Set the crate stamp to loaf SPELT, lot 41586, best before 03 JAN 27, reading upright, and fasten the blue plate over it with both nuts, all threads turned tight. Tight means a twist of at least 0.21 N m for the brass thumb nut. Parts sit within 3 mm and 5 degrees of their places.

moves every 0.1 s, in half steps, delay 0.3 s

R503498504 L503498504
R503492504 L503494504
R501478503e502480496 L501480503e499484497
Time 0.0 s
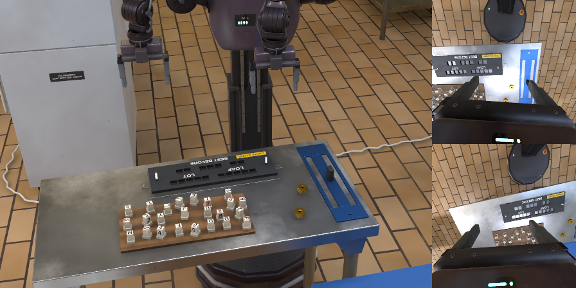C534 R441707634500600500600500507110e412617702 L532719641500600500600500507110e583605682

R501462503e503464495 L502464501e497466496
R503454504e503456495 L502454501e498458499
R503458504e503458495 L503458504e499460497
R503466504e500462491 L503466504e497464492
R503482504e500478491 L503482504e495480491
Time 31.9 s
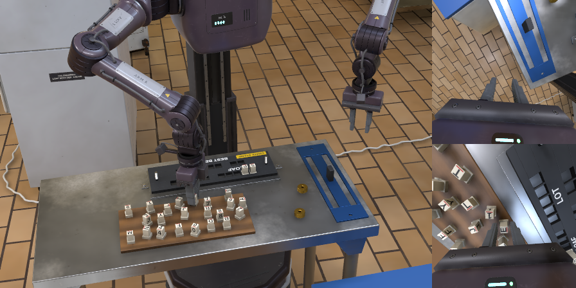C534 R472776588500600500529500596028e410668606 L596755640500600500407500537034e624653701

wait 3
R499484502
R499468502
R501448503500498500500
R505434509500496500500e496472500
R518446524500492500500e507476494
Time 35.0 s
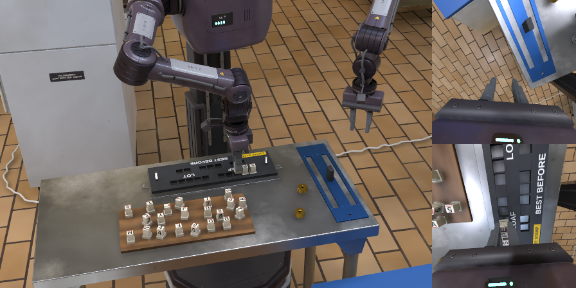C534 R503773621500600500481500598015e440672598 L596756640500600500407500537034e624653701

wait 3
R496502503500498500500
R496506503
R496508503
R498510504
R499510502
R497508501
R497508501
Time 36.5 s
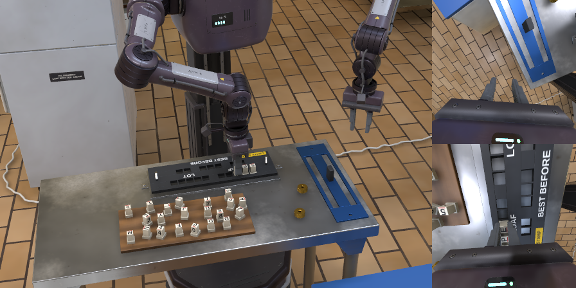C534 R503777621500600500480500598015e441674599 L596756641500600500407500537034e624653701

R497500501500500500513
hold
hold
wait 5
R497488501
R497474501
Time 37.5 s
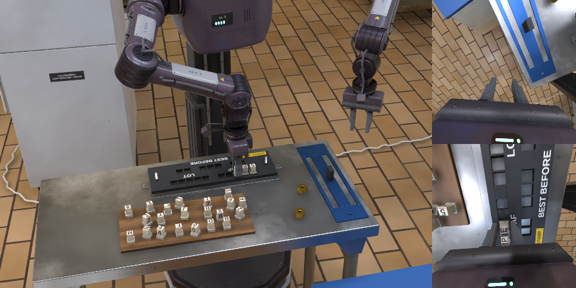C534 R503777621500600500480500598028e441674599 L596756640500600500407500537034e624653701

R495456497500502500500
R489444495500508500500
R474454481500522500500e468470498
R457474464500538500500e450478503
R437490446500556500500e426490512
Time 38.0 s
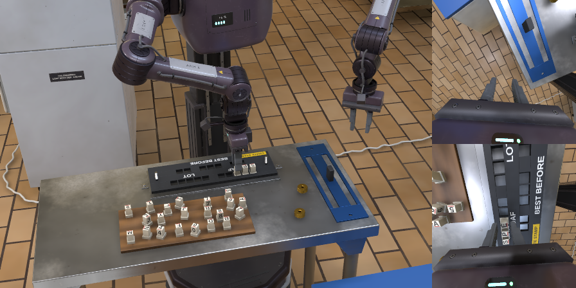C534 R503770621500600500482500598028e440671598 L596756640500600500407500537034e624653701

R420496431500570500500e407492520
R408500423500580500500e405492528
R405500420500584500500e411492533
R406498418500586500500e426496536
R410498420500584500500e437496535
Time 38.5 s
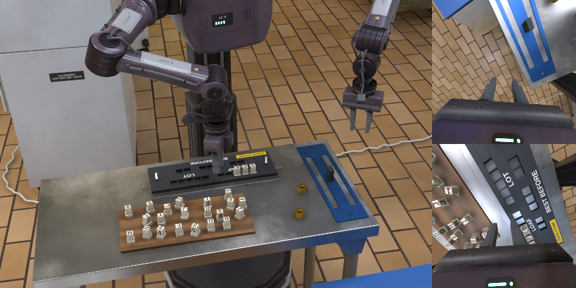C534 R487765607500600500531500595028e422666601 L596756640500600500407500537034e624653701

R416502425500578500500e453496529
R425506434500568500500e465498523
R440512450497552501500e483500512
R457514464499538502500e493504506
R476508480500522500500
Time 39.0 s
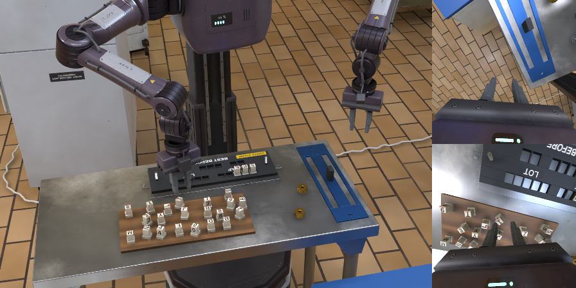C534 R462765585500600500589500545028e401664611 L596755640500600500407500537034e624653701

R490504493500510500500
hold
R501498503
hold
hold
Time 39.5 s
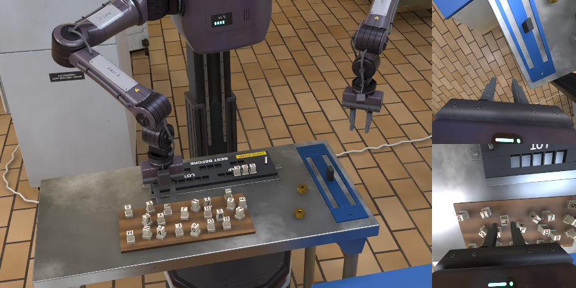C534 R454768578500600500598500520028e398665613 L596755640500600500407500537034e624653701

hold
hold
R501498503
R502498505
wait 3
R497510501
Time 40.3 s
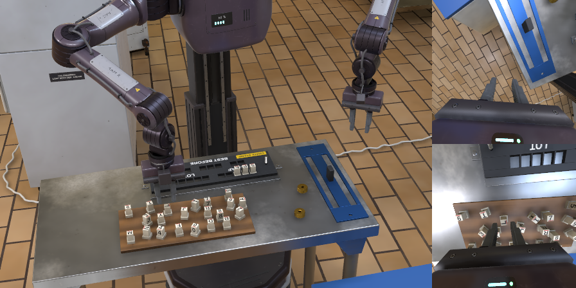C534 R454768578500600500598500520028e398665613 L596755640500600500407500537034e624653701

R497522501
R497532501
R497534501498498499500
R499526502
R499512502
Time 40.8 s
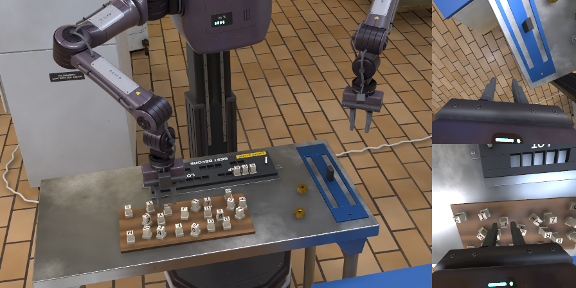C534 R454771578500600500598500520028e399666613 L596755640500600500407500537034e624653701

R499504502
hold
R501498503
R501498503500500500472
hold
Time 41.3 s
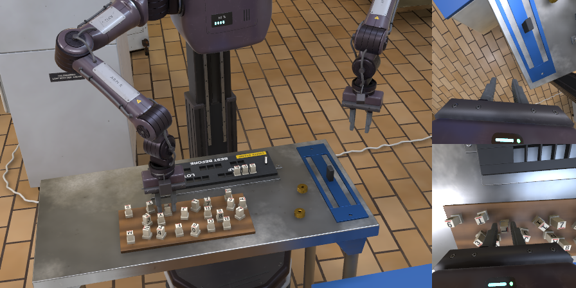C534 R454776578500600500598500521028e400668612 L596755640500600500407500537034e624653701

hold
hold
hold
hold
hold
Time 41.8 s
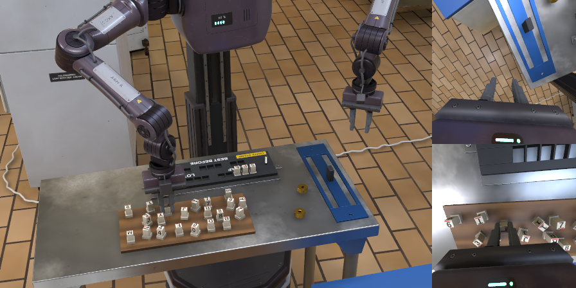C534 R454776578500600500598500521015e400668612 L596755640500600500407500537034e624653701

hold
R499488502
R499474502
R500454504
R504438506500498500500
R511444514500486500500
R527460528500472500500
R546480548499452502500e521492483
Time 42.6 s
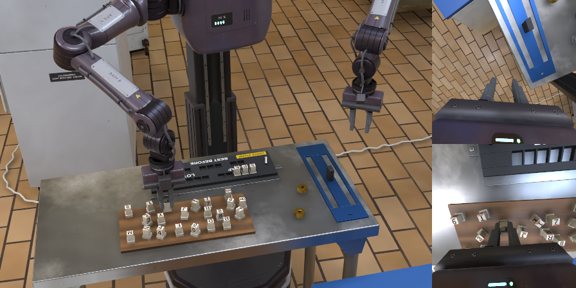C534 R454771578500600500598500521015e398666613 L596755640500600500407500537034e624653701

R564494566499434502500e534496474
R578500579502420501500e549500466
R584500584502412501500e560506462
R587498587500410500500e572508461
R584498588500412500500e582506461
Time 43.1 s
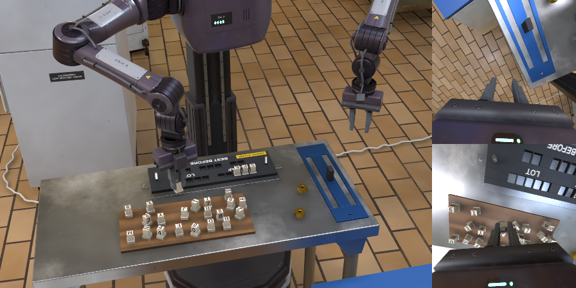C534 R464762588500600499584501554015e400663611 L596755640500600500407500537034e624653701

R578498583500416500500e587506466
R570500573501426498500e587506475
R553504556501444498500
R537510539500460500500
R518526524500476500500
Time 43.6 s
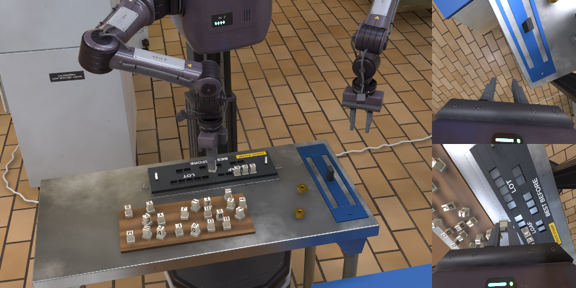C534 R488762610500600499515501599015e421665601 L596755640500600500407500537034e624653701

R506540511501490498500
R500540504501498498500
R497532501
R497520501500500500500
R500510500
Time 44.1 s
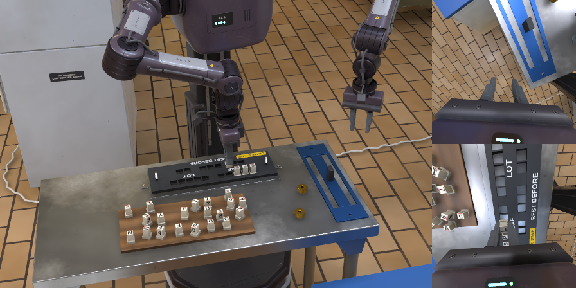C534 R497768620500600500481500598015e433669598 L596756641500600500407500537034e624653701

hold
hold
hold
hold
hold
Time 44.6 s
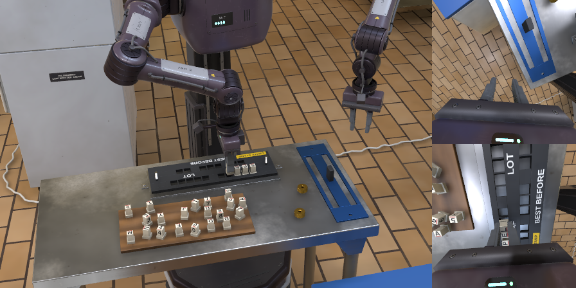C534 R497773620500600500480500598015e434672599 L596756640500600500407500537034e624653701

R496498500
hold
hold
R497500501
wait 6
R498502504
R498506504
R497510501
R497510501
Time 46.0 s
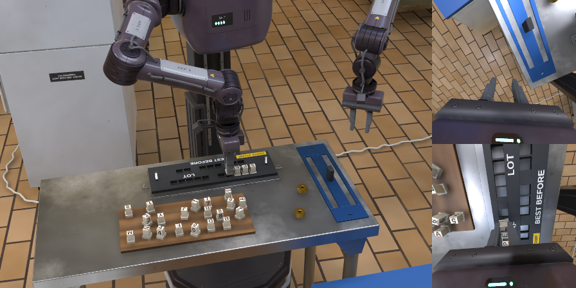C534 R497773620500600500481500598015e434672599 L596756640500600500407500537034e624653701

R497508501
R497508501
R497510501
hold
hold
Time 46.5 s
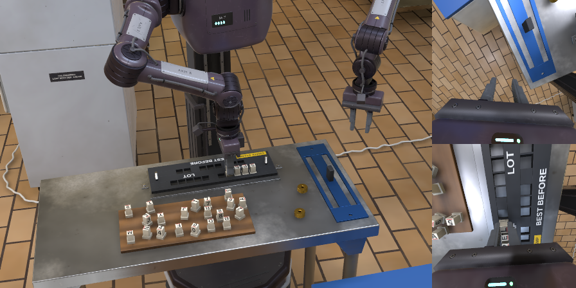C534 R497775620500600500481500598015e434673599 L596756640500600500407500537034e624653701

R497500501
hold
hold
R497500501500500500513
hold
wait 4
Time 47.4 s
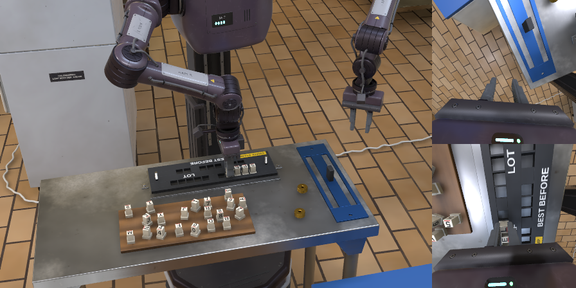C534 R497777620500600500481500598015e434674599 L596756641500600500407500537034e624653701

hold
hold
R498488504
R496474503
R494454499e494468495
R490442493498498499500
